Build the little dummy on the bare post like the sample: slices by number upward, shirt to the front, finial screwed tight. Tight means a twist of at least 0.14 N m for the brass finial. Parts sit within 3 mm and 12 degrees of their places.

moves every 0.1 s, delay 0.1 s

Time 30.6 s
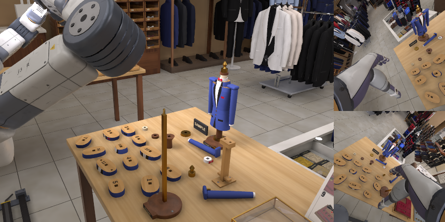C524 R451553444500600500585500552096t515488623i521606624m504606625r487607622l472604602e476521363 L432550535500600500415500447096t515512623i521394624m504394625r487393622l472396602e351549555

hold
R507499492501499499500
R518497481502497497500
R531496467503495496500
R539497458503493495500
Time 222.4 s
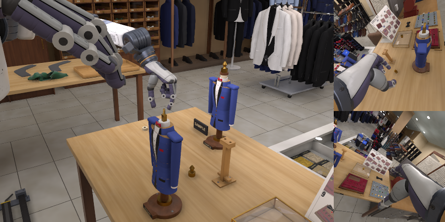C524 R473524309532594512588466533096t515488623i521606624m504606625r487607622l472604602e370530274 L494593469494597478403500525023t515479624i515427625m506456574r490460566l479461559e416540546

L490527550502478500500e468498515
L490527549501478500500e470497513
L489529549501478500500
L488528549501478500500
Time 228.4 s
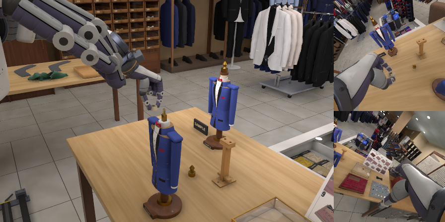C524 R473524309531594512588466533096t515488623i521606624m504606625r487607622l472604602e370529274 L489589463511599487422500437010t515471624i515437625m507455562r490458556l478459551e434547530

L510465448500503500500e540489458
L510465448500503500500e538480456
L510467447500503500500e535466457
L510469446500504500500e531452458
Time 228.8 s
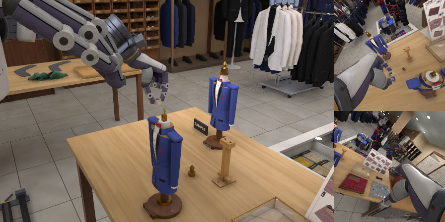C524 R473524309531594512588466533096t515488623i521606624m504606625r487607622l472604602e370529274 L493575442510599486420500440010t515471624i515437625m507455562r490458556l478459551e449540514

Re501500500 L510472446500504500500e526447456
L510475448500503500500e520453456
L508486457500502500500
L505502472500502500500
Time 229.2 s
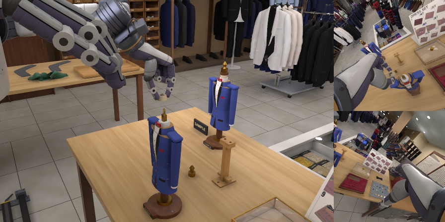C524 R473524308531594512588466533096t515488623i521606624m504606625r487607622l472604602e370530274 L497566423510599486418500443010t515471624i515437625m507455562r490458556l478459551e457523497

L503511486
L502510496
L500504500
hold
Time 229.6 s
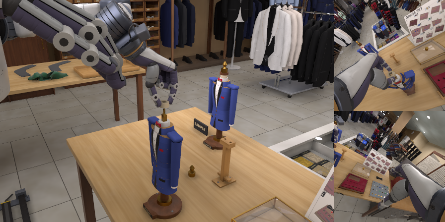C524 R474524309531594512588466533096t515488623i521606624m504606625r487607622l472604602e371530274 L498569420509599486417500444010t515471624i515437625m507455562r490458556l478459551e458525494

hold
L500500499499501500500
L501502499499502500500
L501507500
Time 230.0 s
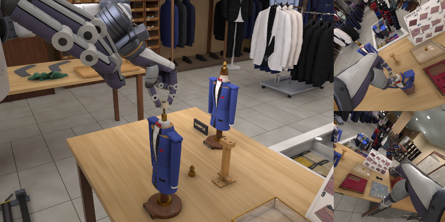C524 R473524308531594512588466533096t515488623i521606624m504606625r487607622l472604602e371530274 L498569419509598485416500445010t515471624i515437625m507455562r490458556l478459551e458525495

L500512501
L499515501
L499515500
L500515500
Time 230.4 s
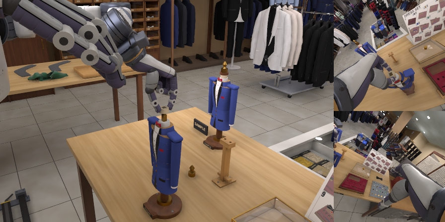C524 R473524309531594512588466533096t515488623i521606624m504606625r487607622l472604602e371530274 L497575419509598485416500446010t515471624i515437625m507455562r490458556l478459551e458528495

L501514500
L500511500
L500507500t502488497i502512496e500499500
Lt501496499i501504499e500497500
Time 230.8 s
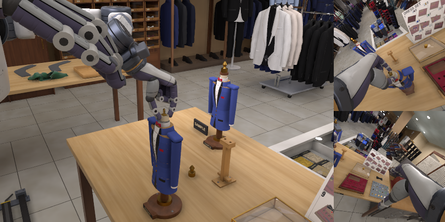C524 R473524309531594512588466533096t515488623i521606624m504606625r487607622l472604602e370530274 L498579419509598485416500446010t515471624i515437625m507455562r490458556l478459551e458530495

L500502500t500501500i500499500
Lt500503500i500497500
Lt500505500i500495500
Lt500508500i500492500m500501505r500500503l500500503
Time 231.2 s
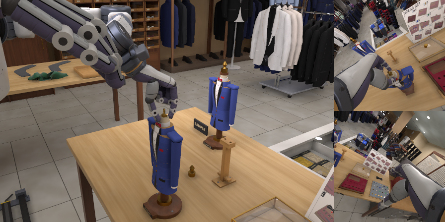C524 R473524309532594512588466533096t515488623i521606624m504606625r487607622l472604602e370530274 L498579419509598485416500446015t515474624i515434625m507455562r490458556l478459551e458530495

Lt500505500m500502507r500501504l500501503
Li500497500m500501508r500502507l501502506
L500491500m499500506r500500504l500501504
L500477501m499500504r500500504
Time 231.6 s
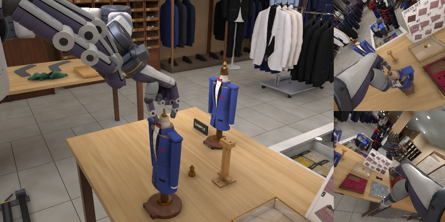C524 R473524309531594512588466533096t515488623i521606624m504606625r487607622l472604602e370530274 L498579419509598485416500446022t515479624i515428625m507457571r490459562l478460556e458530495

L499471512501500500500t500504500i500496500m500500503l500500502
L496481532r500500502
L495498549502499501500r500500502e484497542
L494514556502499502500l501500501e480504547
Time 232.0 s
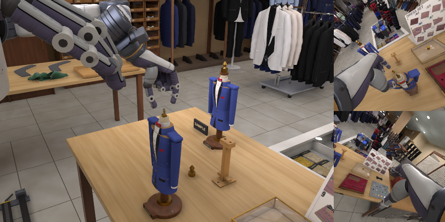C524 R473524308532594512588466533096t515488623i521606624m504606625r487607622l472604602e370530274 L497571429509599486416500446027t515482624i515424625m506457574r490459565l478460558e455526504

L494525554502500502500r500501501e477507545
L494531550502500502500
L495534548502500501500l500501501
L495535547503500501500
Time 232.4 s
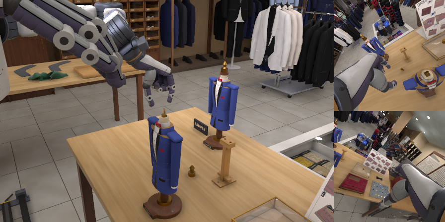C524 R473524309531594512588466533096t515488623i521606624m504606625r487607622l472604602e370530274 L494582449507599489416500445028t515483624i515424625m507457574r490460566l479461559e446530520

L495536547
L495536548502499501500e471510531
L495536548502499502500
L495535548
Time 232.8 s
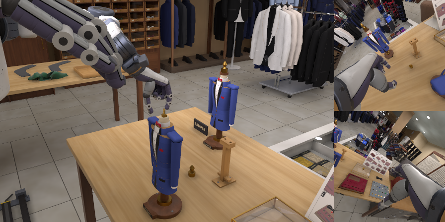C524 R473524309532594512588466533096t515488623i521606624m504606625r487607622l472604602e370529274 L492596468505600492417500445028t515483624i515424625m507457574r490460566l478461560e435535533

L494536547502500501500
L495535547502500501500
L495536548503499501500e473504519
L495536548502499501500
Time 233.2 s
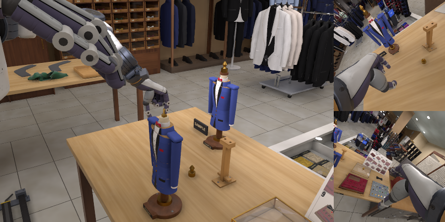C524 R473524309532594512588466533096t515488623i521606624m504606625r487607622l472604602e370529274 L490610486503600495417500445028t515483624i515424625m507457574r490460566l478461560e423538541

L495536548502499501500
L494536548502500502500
L495535548502500501500
L494536548502500501500
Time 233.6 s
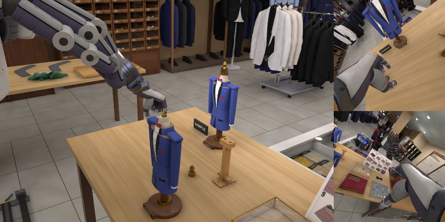C524 R473524309531594512588466533096t515488623i521606624m504606625r487607622l472604602e370530274 L488623504501600497417500444028t515483624i515424625m507457574r490460566l478461560e414540546

L495535546502499501500e486503506
L496535544502499501500e492503503
L498532537
L499529527501500500500
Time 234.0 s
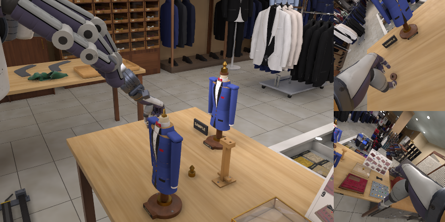C524 R473524309532594512588466533096t515488623i521606624m504606625r487607622l472604602e370529274 L486637521500600499417500444028t515483624i515424625m507457574r490460566l478461560e410542548

L500520516
L501510507
hold
hold
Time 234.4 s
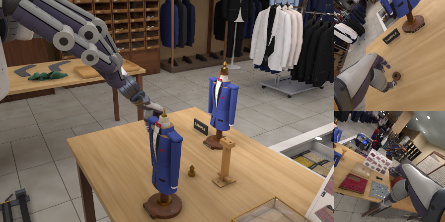C524 R473524309531594512588466533096t515488623i521606624m504606625r487607622l472604602e370529274 L487642525500600500417500444028t515483624i515424625m507457574r490460566l478461560e410544548

hold
L500510499500499500500
L500519500t500495501i500505500
L500523500
L500518500500499500500t500496500i500505500
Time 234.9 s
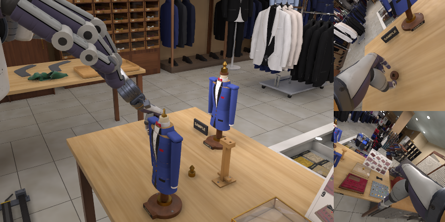C524 R473524309531594512588466533096t515488623i521606624m504606625r487607622l472604602e370529274 L487647525500600500418500443023t515480625i515427625m507457574r490460566l478461560e412546546

L500511499t500495500i500505500
Lt500495500i500505500
L499501500i500505500
Lt500495500i500503500
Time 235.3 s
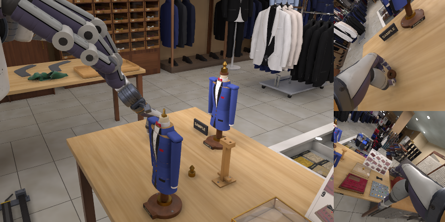C524 R473524308532594512588466533096t515488623i521606624m504606625r487607622l472604602e370529274 L487650525500600500418500442017t515476625i515431626m507457574r490460566l478461560e413548545

Lt500495499i501506499l501500499
Lt500490497i501511497m500500497r500500497l501499498
Lt501485496i502516496l501500497
Li502515496m500500497r500500497l501500497
Lt501485496i502515496m500500497r500500497l501500497
